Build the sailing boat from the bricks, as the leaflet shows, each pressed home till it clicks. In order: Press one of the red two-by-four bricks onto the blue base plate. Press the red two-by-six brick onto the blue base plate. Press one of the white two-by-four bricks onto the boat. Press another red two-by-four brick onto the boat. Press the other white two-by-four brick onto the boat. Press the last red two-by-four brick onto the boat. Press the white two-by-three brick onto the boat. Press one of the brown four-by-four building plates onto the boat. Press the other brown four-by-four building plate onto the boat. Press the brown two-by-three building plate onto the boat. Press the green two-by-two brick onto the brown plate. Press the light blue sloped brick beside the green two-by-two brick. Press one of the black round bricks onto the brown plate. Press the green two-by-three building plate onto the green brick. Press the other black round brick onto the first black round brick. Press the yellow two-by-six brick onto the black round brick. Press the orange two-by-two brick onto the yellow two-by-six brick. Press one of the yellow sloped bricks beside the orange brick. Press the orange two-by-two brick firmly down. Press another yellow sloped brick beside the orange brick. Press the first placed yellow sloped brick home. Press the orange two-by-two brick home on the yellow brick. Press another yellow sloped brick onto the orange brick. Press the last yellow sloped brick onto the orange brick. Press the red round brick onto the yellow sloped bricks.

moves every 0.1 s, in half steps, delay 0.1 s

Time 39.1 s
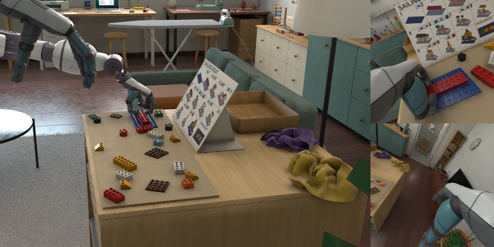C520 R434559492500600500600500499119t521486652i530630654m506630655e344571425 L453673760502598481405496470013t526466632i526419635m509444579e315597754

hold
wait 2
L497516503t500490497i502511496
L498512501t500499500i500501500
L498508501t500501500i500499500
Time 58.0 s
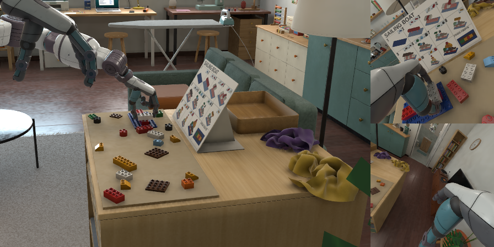C520 R435558493500600500600500499119t521486652i530630654m506630655e344571425 L459664737502600498404502473037t522482653i521404655m509444579e322583754

hold
L500504500
Lt500484498i502517498
hold
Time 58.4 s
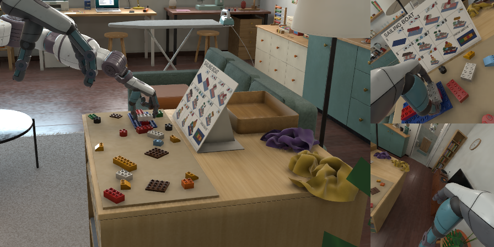C520 R435558492500600500600500499119t521486652i530630654m506630655e344571425 L459665737502600498404502473037t522482653i521404655m509444579e322583754

hold
L500502500
L499502498
L500502497
hold
L502502499
L501502502
L500502503
L500502503
L501502502
L503502500
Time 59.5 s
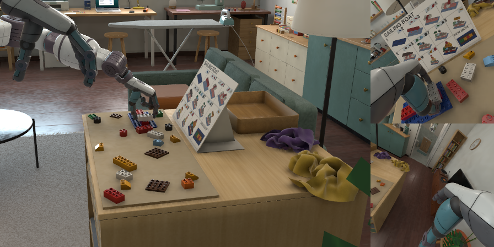C520 R435558492500600500600500499119t521486652i530630654m506630655e344571425 L459665737502600498404502473037t521482653i521404655m509444579e322583754

hold
L500504500t500485499i502515498
L500506500
L500508500
L500514500t500484498
L498520501
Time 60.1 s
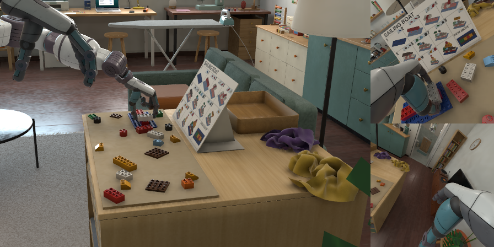C520 R434558492500600500600500499119t521486652i530630654m506630655e344571425 L459665737502600498404502473038t521483653i521404655m509444579e322583754

L497524503
L497524503t500483498i502517498
Lt501482498
Li503519497
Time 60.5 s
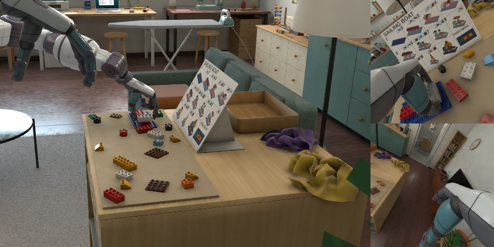C520 R434558492500600500600500499119t521486652i530630654m506630655e344571425 L459666737503600498404502473037t521482653i521404655m509444579e322583754

L500514500
L500506500
Lt501481497
L500506500t501480497i502520497
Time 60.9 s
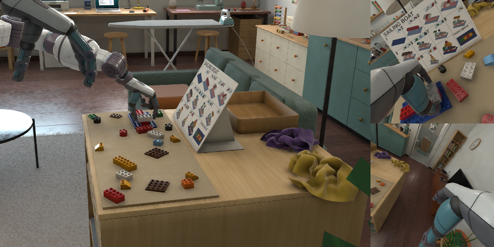C520 R435558493500600500600500499119t521486652i530630654m506630655e344571425 L459666737502600498404502473037t522482653i522404654m509444579e322583754

hold
Li502519497
Lt501481497
Lt500490499i501510499
L500504500t500499500i500501500
L500502500t500501500i500499500
hold
L502498499t500501500i500499500
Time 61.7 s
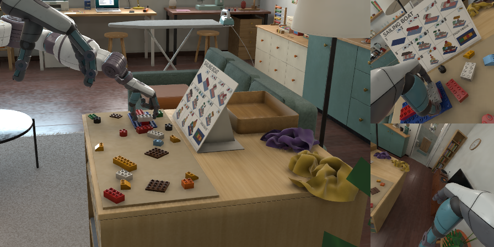C520 R435558492500600500600500499119t521486652i530630654m506630655e344571425 L459666737502600498404502473040t521484653i521402654m509444579e322583754

L502494499
L502484499t500504500i500495500m500500501
L500470497t500508500i500492500m500501506
L500462484500504500500t500507500m500502509
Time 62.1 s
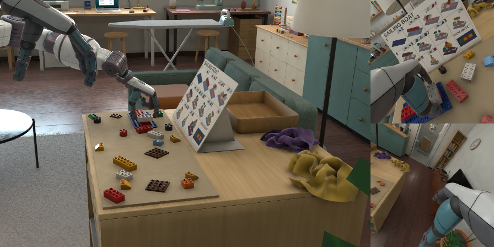C520 R435558493500600500600500499119t521486652i530630654m506630655e344571425 L459663736502600498404502473046t521488653i521397654m509445581e322583754

L498464464500508500500t500503500m500502509
L496476437501512502500m500500507e503488500
L495486409501516502500
L495496385500522500500m500499503
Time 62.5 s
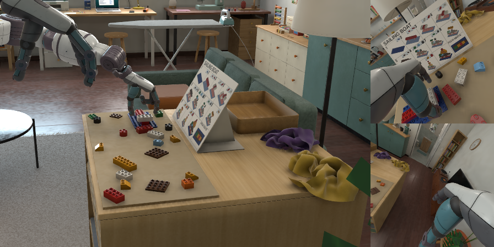C520 R435558493500600500600500499119t521486652i530630654m506630655e344571425 L458657725502600499402502480051t521491653i521394654m509446591e323581754

L493502373500524500500
L492502369498524501500
L492500369500524503500
L492500369500526503500e545506485
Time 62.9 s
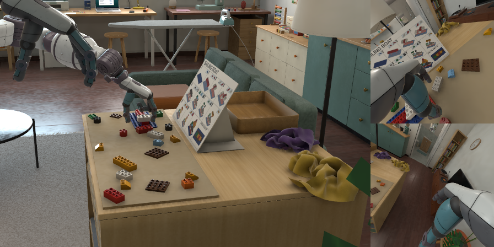C520 R435558493500600500600500499119t521486652i530630654m506630655e344571425 L457657700502600499400502497051t521491653i521394654m509445593e328583753

L493502368498526501500
L493500368498526501500
L492502369500526500500
L492500369500524500500e557512474
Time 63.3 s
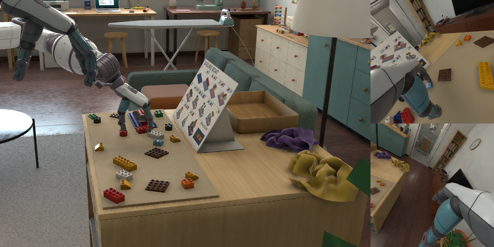C520 R435558493500600500600500499119t521486652i530630654m506630655e344571425 L455657673501600499401501515051t521491653i521394654m509445593e338585749

L493502371498524501500e561510470
L492500369498526501500e566512466
L492502369498526501500e568516462
L492500369500524500500e571516456
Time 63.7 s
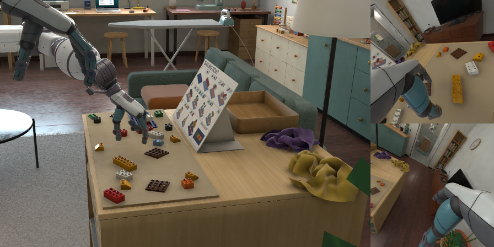C520 R435558493500600500600500499119t521486652i530630654m506630655e344571425 L453658648500600499405501531051t521491653i521394654m509445593e351588742

L494496369500524500500e573512452
L492502369500526500500e574516445
L492500369500526500500e575516443
L492502369500524500500e575516437
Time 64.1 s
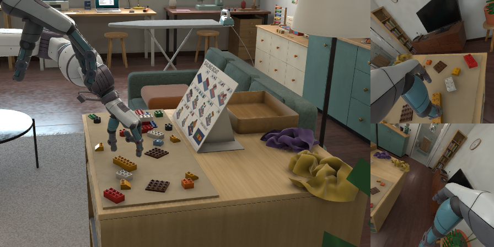C520 R435558493500600500600500499119t521486652i530630654m506630655e344571425 L451657621500600500412501547051t521491653i521394654m509445593e366591732

L492504369500524500500e574516430
L493506371500524500500e573514425
L493512373498524501500e567516422
L490522386498522501500e560520426
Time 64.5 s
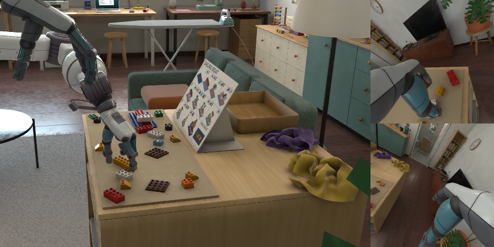C520 R435558493500600500600500499119t521486652i530630654m506630655e344571425 L449659596500600500421500561051t521491653i521394654m509445593e381594717

L494518405500518500500
L494518433500514500500
L498512462499508498500
L500504484
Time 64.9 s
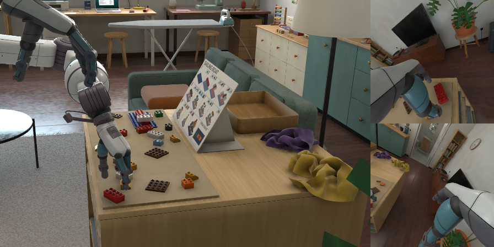C520 R435558492500600500600500499119t521486652i530630654m506630655e344571425 L448662581499600501428499569051t521491653i521394654m509445593e388597707

hold
L500500500
hold
hold
